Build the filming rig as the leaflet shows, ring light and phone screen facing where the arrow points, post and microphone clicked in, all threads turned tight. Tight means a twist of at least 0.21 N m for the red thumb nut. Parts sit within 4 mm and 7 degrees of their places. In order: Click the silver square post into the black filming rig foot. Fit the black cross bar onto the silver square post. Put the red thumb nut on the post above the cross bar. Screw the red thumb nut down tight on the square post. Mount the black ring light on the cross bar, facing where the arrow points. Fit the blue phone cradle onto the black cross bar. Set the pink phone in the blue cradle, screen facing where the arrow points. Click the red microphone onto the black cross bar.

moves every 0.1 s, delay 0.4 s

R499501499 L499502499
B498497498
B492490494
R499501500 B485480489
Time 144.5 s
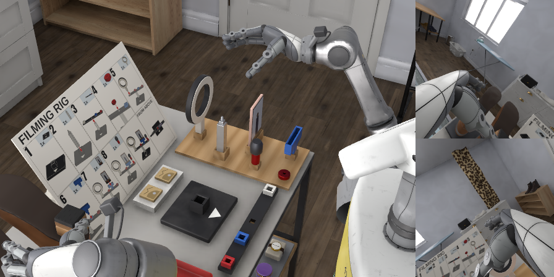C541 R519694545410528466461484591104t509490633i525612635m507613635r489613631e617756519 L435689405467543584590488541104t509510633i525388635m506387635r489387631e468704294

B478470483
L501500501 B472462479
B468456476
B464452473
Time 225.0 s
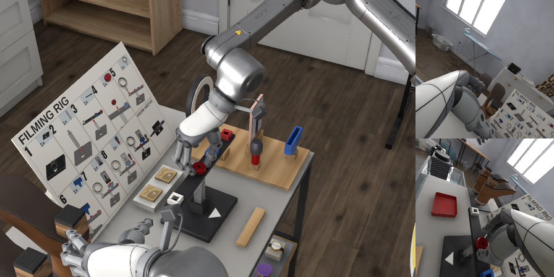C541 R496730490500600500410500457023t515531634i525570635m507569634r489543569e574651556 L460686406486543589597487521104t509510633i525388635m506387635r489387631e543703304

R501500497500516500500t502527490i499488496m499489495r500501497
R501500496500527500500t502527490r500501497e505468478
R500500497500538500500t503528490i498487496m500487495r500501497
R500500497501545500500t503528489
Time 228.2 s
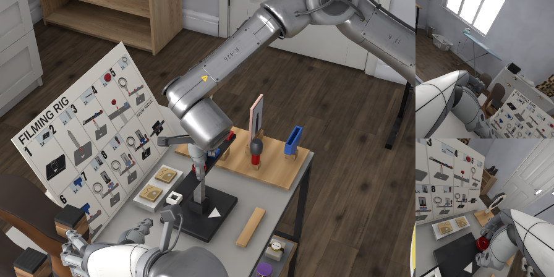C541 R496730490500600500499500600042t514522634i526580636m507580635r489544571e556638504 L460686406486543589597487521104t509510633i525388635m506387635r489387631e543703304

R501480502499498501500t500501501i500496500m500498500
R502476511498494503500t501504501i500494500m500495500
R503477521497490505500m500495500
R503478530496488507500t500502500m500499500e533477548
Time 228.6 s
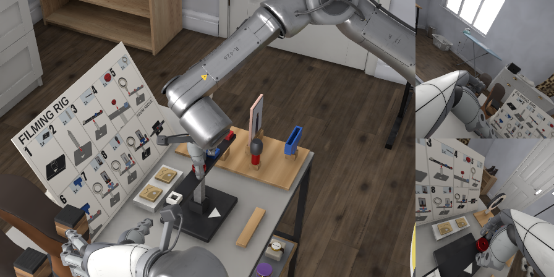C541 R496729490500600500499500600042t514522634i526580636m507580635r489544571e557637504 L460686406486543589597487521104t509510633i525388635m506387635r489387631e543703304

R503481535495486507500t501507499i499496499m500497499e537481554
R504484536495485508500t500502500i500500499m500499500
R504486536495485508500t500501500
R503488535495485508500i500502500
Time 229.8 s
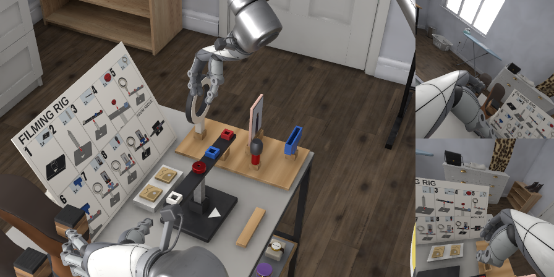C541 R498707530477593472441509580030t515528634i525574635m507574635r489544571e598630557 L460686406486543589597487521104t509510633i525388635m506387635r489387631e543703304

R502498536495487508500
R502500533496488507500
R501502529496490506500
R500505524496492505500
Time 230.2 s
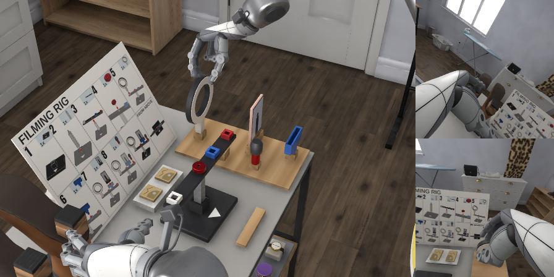C541 R499705546474588459423507564030t515528634i525574635m507574635r489544571e612643574 L461686406486543589597488521104t509510633i525388635m506387635r489387631e543703304

R500508519497493504500
R499511510497495503500
R499511503498496503500e505519508
R500507499
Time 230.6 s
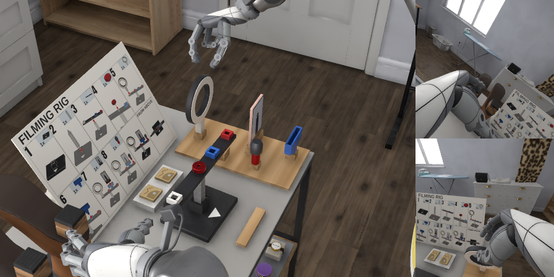C541 R500706560474583451414503550030t515528634i525574635m507574635r489544571e619656582 L460686406486543589597488522104t509510633i525388635m506387635r489387631e543704304

hold
hold
hold
R498505494
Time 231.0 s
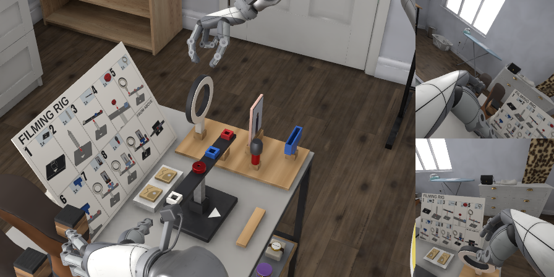C541 R499710564474581447411500545030t515528634i525574635m507574635r489544571e620661584 L460686406486543589597487522104t509510633i525388635m506387635r489387631e543703304

R497511490
R496515488499500500500
R496516488
R497515489
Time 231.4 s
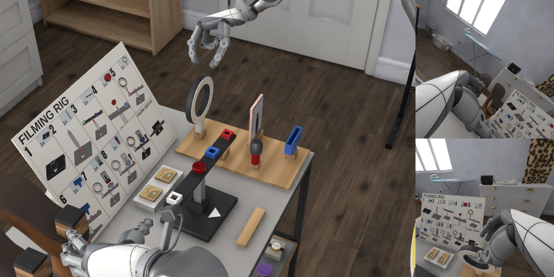C541 R499710563474581447411500545030t515528634i525574635m507574635r489544571e620662584 L461686406486543589597488522104t509510633i525388635m506387635r489387631e543703304

R498512490t500503500i500499500m500498500
R498509492t501506500i500496500m500495500
R499507494m500495500
Rt501505500i500496500m500495500
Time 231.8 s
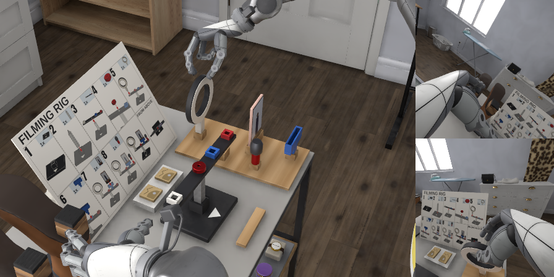C541 R497717559474580446411501545030t515528634i525574635m507574635r489544571e617663584 L460686406486543589597487522104t509510633i525388635m506387635r489387631e543703304

R500501496t501504500i500496500m500495500
Rt501504500i500496500m500495500
Rt501504500i500496500m500495500
Rt500500499i500496500m500500499
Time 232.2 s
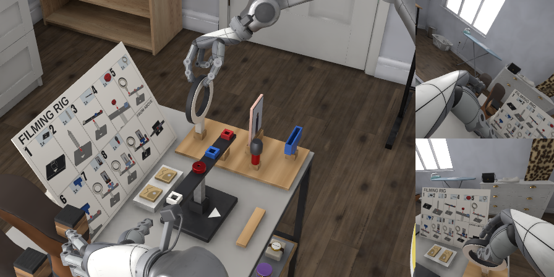C541 R496720558474580446411501545020t516533634i525570635m507569635r489544571e615664584 L460686406486543589597487522104t509510633i525388635m506387635r489387631e543703304

Rt500500499i500495500
Rt501507498i500499499m500496498
Rt502516496i499497498m500492498r500500498
Rt502522493i498494497m499489496r500500497
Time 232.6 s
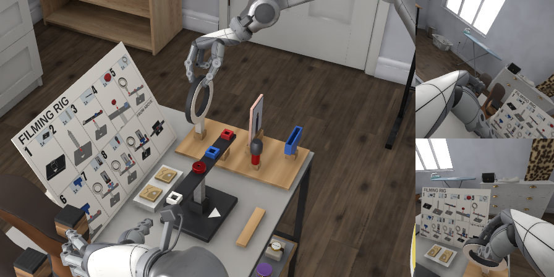C541 R496720557474580446411501545015t516535635i526566635m507566636r489544571e615664584 L460686406486543589597487522104t509510633i525388635m506387635r489387631e543703304

Rt502522493i498491497m499489496r500500497
Rt502520493r500500497
Rt502520493r500500497
R501499496t502520493r500500497
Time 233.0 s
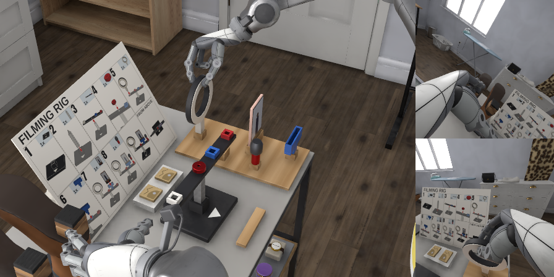C541 R496720557474580446411501545013t516537634i525566635m507565635r489544569e615664584 L460686406486543589597487522104t509510633i525388635m506387635r489387631e543703304

Rt502520493r500501497
Rt502520493r500501497
Rt502520493m499489495r500501497
Rt502520493r500501497
Rt501520493
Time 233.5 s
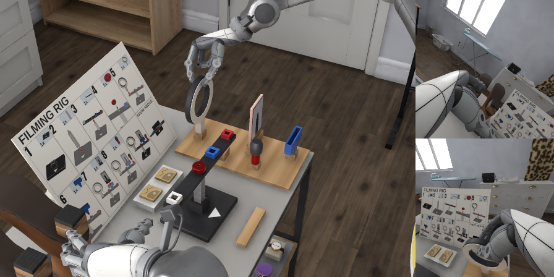C541 R496720557474580446411501545012t516537634i525565635m507565636r489544565e615664584 L460686406486543589597487522104t509510633i525388635m506387635r489387631e543703304

R501496497t501520493r500501499
R501489497t501520493m500489495
R501481496t501520493
R500476495t501520493e506497500
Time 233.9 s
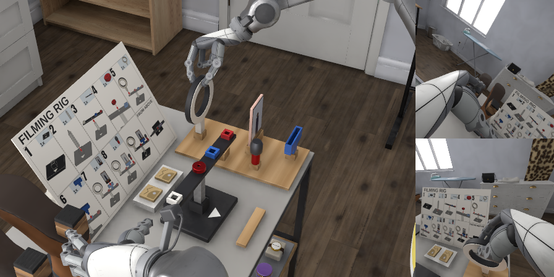C541 R496720557474580446411501545012t516537634i525565635m506565635r489546561e615664584 L460686406486543589597487522104t509510633i525388635m506387635r489387631e543703304

R497474490t501520493
R492474482t501520493
R488476474t501520493
R486478467500501500500t501520493
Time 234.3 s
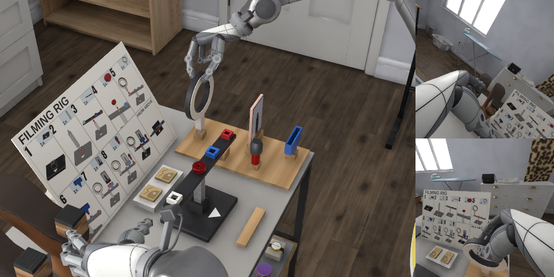C541 R496714557473580446411500545012t516537634i525565635m506565635r489546560e616661583 L460686406486543589597487522104t509510633i525388635m506387635r489387631e543704304

R485479461t501520493
R485480457501501500500t501520493e485485488
R487482457t500520493e485484486
R489484456500501500500t500520493e487485486
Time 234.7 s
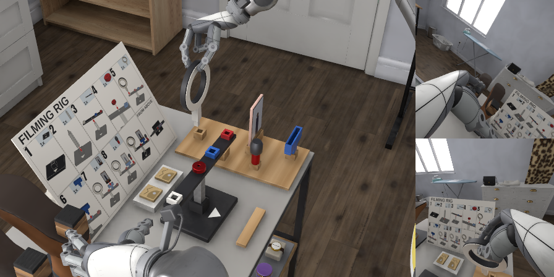C541 R492703549474580446411501545012t516537634i525565635m507565635r489546560e610654579 L460686406486543589597487522104t509510633i525388635m506387635r489387631e543704304

R490486455t500520493e487487486
R491486454t500520493m500488495e488487485
R493487454500501500500t500520493
R495487453t500520493
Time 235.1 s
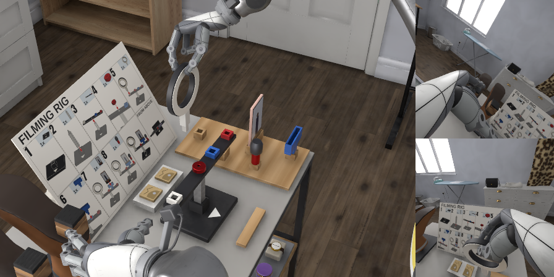C541 R485695532473580447411501546012t516537634i525565635m507565635r489546560e601643570 L460686406486543589597487522104t509510633i525388635m506387635r489387631e543703304

R496489453t500520493
R498489453501501500500t500520493
R499490453t500520493e495484480
R501491454t500520493e497485480
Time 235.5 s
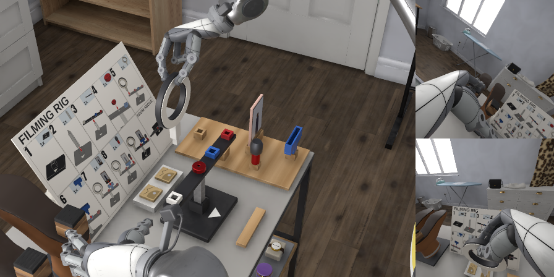C541 R481689512472580447412501547012t516537634i525565635m508565635r489546560e593634558 L460686406486543589597487522104t509510633i525388635m506387635r489387631e543703304

R503493458t500520493
R504494462500501500500t500520493
R504495466t500520493
R505497469t500520493
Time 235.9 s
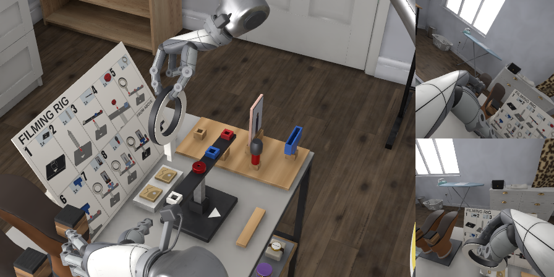C541 R480684492472581448412501548012t516537634i525565635m508565635r489546560e588625544 L460686406486543589597487521104t509510633i525388635m506387635r489387631e543703304

R505499474t500520493m498488494
R504500479t500520493
R504503483t500519493
R503505488t500520493
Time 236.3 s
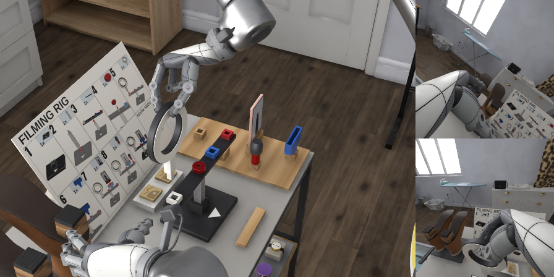C541 R481681476471580448413501549012t516537634i525565635m508565635r489546560e585620533 L460686406486543589597487521104t509510633i525388635m506387635r489387631e543703304

R502504493t500520494i500492498
Rt500520494
Rt499520493
Rt499520493
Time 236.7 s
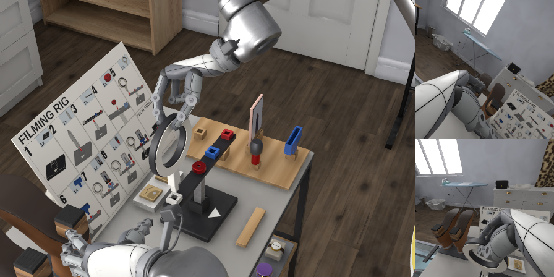C541 R483682468471581448413501549012t516537634i525565635m506564635r489546560e584617527 L460686406486543589597487521104t509510633i525388635m506387635r489387631e543703304

Rt499520493
Rt499520493
Rt499520493
R501501499t499520493
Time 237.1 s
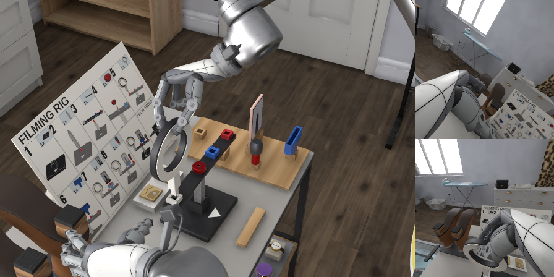C541 R483683467471581448413501549012t516536635i526565635m506564635r489546560e584617527 L460686406486543589597487521104t509510633i525388635m506387635r489387631e543703304

Rt499520493
Rt499520493i498492497
Rt499520493
Rt499520493
Rt499520493
R500502499500499501500t499520493e506502514
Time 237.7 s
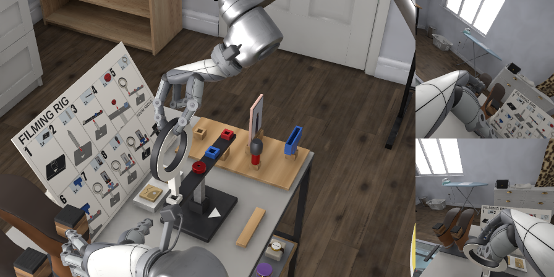C541 R483683468471580448413501549012t516536635i526565635m506564635r489546560e584617527 L460686406486543589597487521104t509510633i525388635m506387635r489387631e543703304

R499505500500498501500t499520493e505504516
R500506500500498501500t499520493e504505516
R500505499t499520493
R501504498t499520493
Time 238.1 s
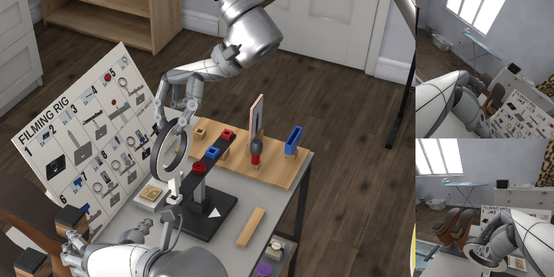C541 R483683468471580448413500549012t516536635i525565635m506564635r489546560e584617527 L460686406486543589597487521104t509510633i525388635m506387635r489387631e543703304

R501505498t498520493
R500505498t498520493
R500505499t498520493
R501505499t498520493
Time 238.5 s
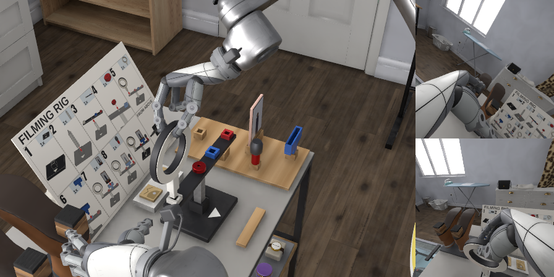C541 R483686468472580447412500547012t516536635i525565635m506564635r489546560e584618527 L460686406486543589597487521104t509510633i525388635m506387635r489387631e543703304

R501506499t498520493
R501506499t498520493
R501505499t498520493
R501505499t498520493
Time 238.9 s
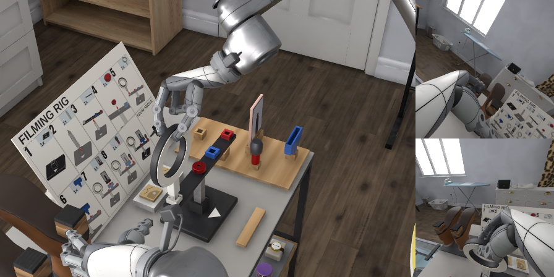C541 R483688468471580447412500547012t516536635i525565635m506564635r489546560e583618527 L460686406486543589597487521104t509510633i525388635m506387635r489387631e543703304

R501505499t498520493
Rt498520493
Rt498520493
Rt497520493
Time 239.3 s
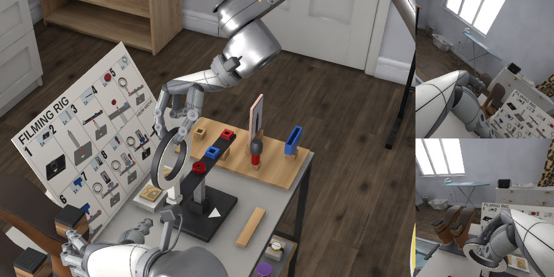C541 R483690468472580447412500547012t516536635i525565635m506564635r489546560e583618526 L460686406486543589597487521104t509510633i525388635m506387635r489387631e543703304

Rt497520493
R500501498t498515495i499494498m500491496
Rt499505499i500498500m500497499
Rt500499500i500501500m500501500
hold
Ri500501500m500501500
Rt500500499i500501500m500501500
Rt500498500i500503500m500503500
Rt499493500i500507500m500507500r500499503
Rt499492500i500507500m500507500r500498506
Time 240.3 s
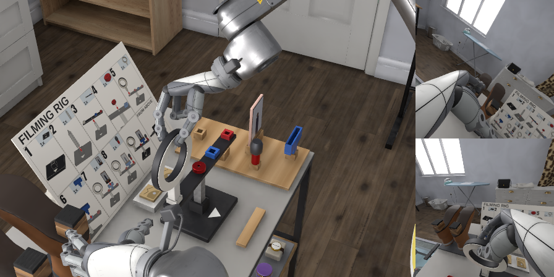C541 R483691468471580447412500547016t516534635i525567635m506566635r489546560e583618526 L460686406486543589597487521104t509510633i525388635m506387635r489387631e543703304

Rt499495499r500497507
Ri500501500r500498507
hold
Rm501500500r500500503
hold
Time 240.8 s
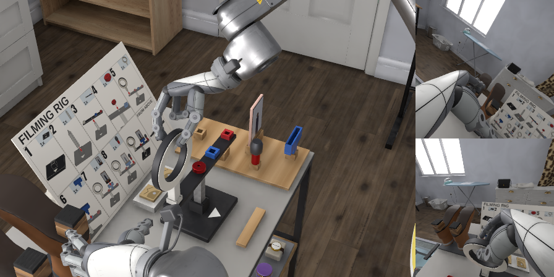C541 R483691468471580447412500547030t515528635i525573635m506573635r489545565e583618526 L460686406486543589597487521104t509510633i525388635m506387635r489387631e543703304

hold
R503492502
R506484507i500501500m500501500
R512482514
R519486521501500499500
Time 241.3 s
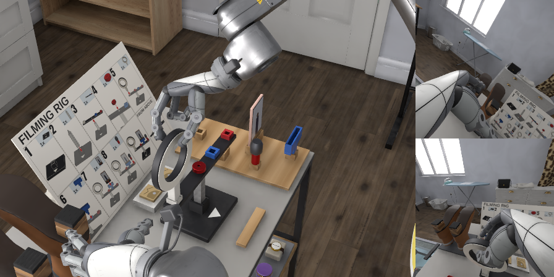C541 R483691468471580447412500547031t515527634i525574635m507574635r489543571e583618526 L460686406486543589597487521104t509510633i525388635m506387635r489387631e543703304

R526494528e534504542
R531503532501499499500e538506544
R534510533
R534515533501499499500
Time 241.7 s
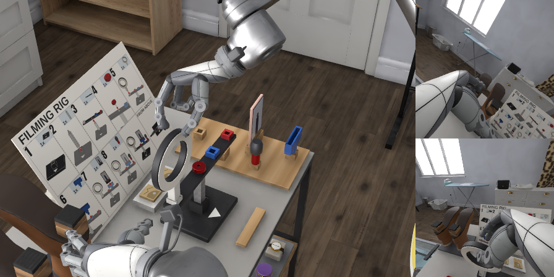C541 R487684473471580447412499547031t515527634i525575635m507575635r489543571e590617534 L460686406486543589597487521104t509510633i525388635m506387635r489387631e543703304

R534519532
R534521531502499499500e539528550
R535522531502499498500e539533550
R534524531e541539549
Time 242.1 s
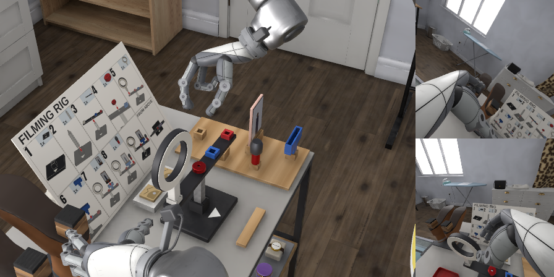C541 R500686488472581448412499547031t515527634i525575635m507575635r489543571e604618548 L461686406486543589597488521104t509510633i525388635m506387635r489387631e543703304

R533525529502500499500e542541544
R533527529502499499500e545541539
R533527528501499498500e547545537
R533528527501500498500e549547533
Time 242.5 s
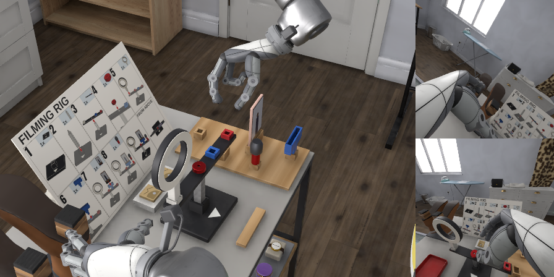C541 R515694503473582449411500546031t515527634i525575635m507575635r489543571e618628564 L460686406486543589597487521104t509510633i525388635m506387635r489387631e543703304

R532530527502500498500
R531530526
R530530525501499499500
R530531525501499499500
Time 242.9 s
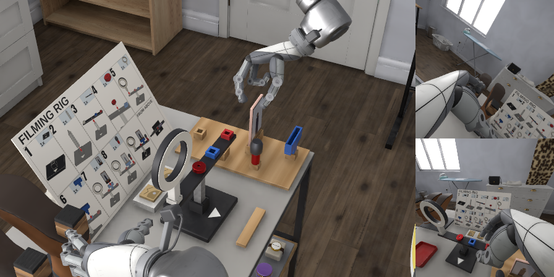C541 R530705517474583450411500545031t515527634i525575635m507575635r489543571e634643576 L460686406486543589597487521104t509510633i525388635m506387635r489387631e543703304

R528531522501499499500
R525529518501499499500
R521527515
R517525512501500498500
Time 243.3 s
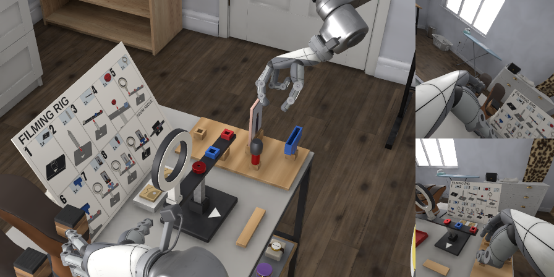C541 R544718530475584451411500545031t515527634i525575635m507575635r489543571e653658582 L460686406486543589597487521104t509510633i525388635m506387635r489387631e543704304

R513523507
R509520503
R505517499
R503514497
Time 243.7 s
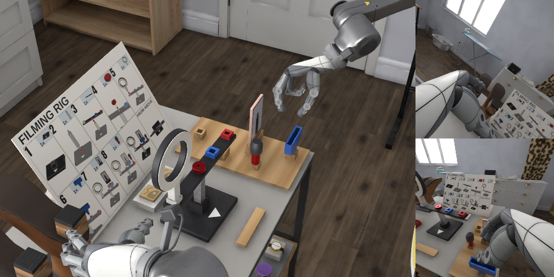C541 R554730539476584452410500544031t515527634i525575635m507575635r489543571e666668582 L461686406486543589597488521104t509510633i525388635m506387635r489387631e543704304

hold
R500503495
hold
hold
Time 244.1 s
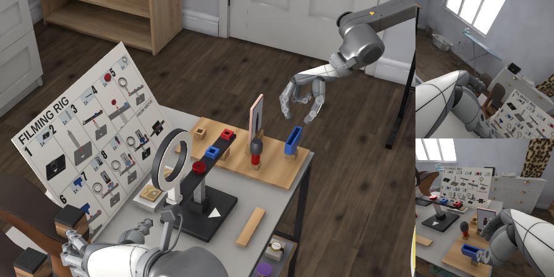C541 R558738542477585452410501544031t515527634i525575635m507575635r489543571e668670582 L460686406486543589597487522104t509510633i525388635m506387635r489387631e543704304

R497506492
R496513489501499500500
R495517487
R495518487
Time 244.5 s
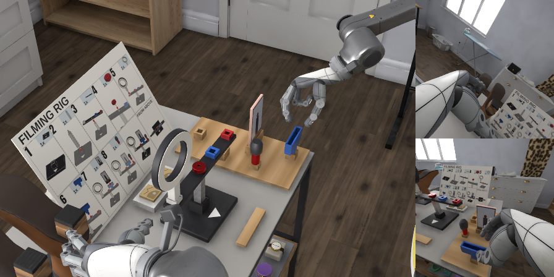C541 R558739542477585452410501544031t515527634i525575635m507575635r489543571e668670582 L460686406486543589597487522104t509510633i525388635m506387635r489387631e543704304

R496517488
R497516489i500498500m500498500e491502504
R498512490t501504501i500495500m500495500
R498509492
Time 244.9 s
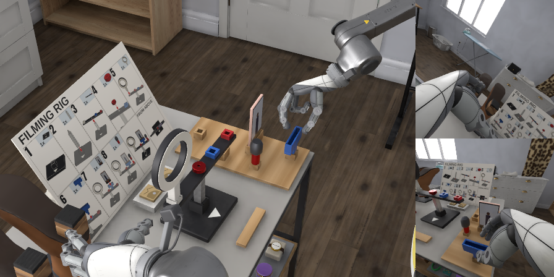C541 R556745539477585452410500543031t515527634i525575635m507575635r489543571e660666583 L460686406486543589597487522104t509510633i525388635m506387635r489387631e543704304

R499505494i500495500m500495500
Rt501505500i500495500m500495500
Rt501505500i500495500m500495500
Rt501505500i500495500m500495500
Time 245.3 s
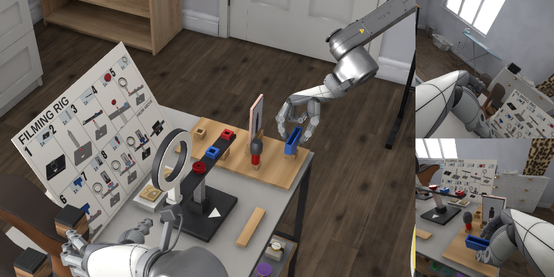C541 R555750537477585452410500543025t515530634i525571635m507571635r489543571e654666585 L460686406486543589597488522104t509510633i525388635m506387635r489387631e543703304

Rt500501500i500495500m500495500
Rt501505498i500498499m499498499
R499503495t501514496i499495498m499495497r500501498
Rt502522493i499493497m499493496r500500497
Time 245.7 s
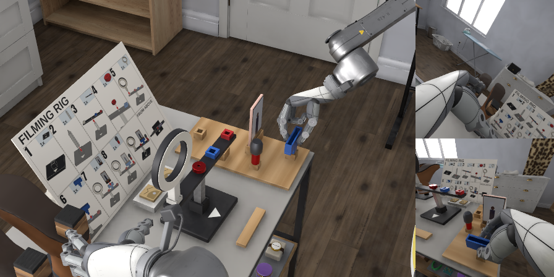C541 R555750537477585453410500543016t516534635i525566636m507566636r489543571e654666585 L461686406486543589597488522104t509510633i525388635m506387635r489387631e543704304

Rt502521493i498491497m500491496r500500497
Rt502521493i498490497r500500497
R500501495t502520493r500500497
R500494495t502520493m499490496r500500497
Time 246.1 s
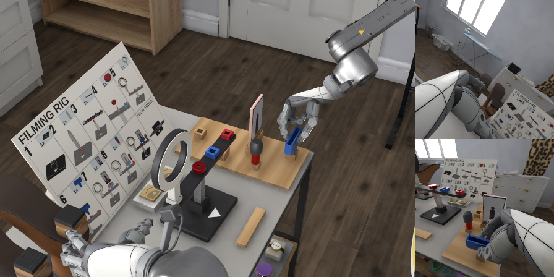C541 R555750537477585453410500543013t516536634i526565635m507565635r489544569e654666585 L460686406486543589597487522104t509510633i525388635m506387635r489387631e543704304

R500485495t502520493r500501497
R498475494t502520493r500501497
R495468492t502520493r500501497
R487463488500501500500t501520493
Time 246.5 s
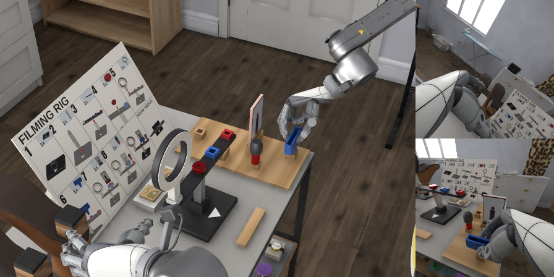C541 R555749537477585453410500543013t516536634i525565636m507565635r489544565e655666584 L460686406486543589597487522104t509510633i525388635m506387635r489387631e543704304

R479462483t501520493i499489496r500501498
R471464478500501500500t501520493
R466467475t501520493r500501499e470481499
R463471473500501500500t501520493i498490496r500501499e464478496
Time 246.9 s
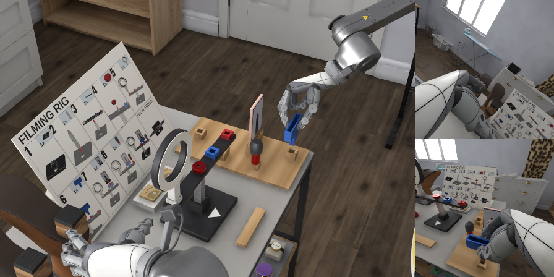C541 R553734535477585453410500545013t516536634i525565636m507564635r489545562e658665583 L461686406486543589597488522104t509510633i525388635m506387635r489387631e543704304

R461474473500502501500t501520493e463480494
R459478472t501520493e461482491
R459482471500501500500t501520493
R460486472500501500500t501520493
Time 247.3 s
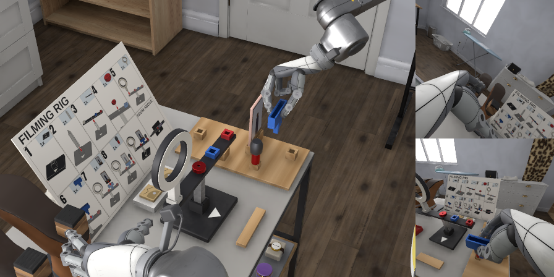C541 R538719526476585454411500546012t516536634i526564635m507564635r489546560e640654582 L460686406486543589597487522104t509510633i525388635m506387635r489387631e543704304

R462490474500502501500t501520493
R467494477t501520493
R471499480t501520493
R477504484t501520493e484501495
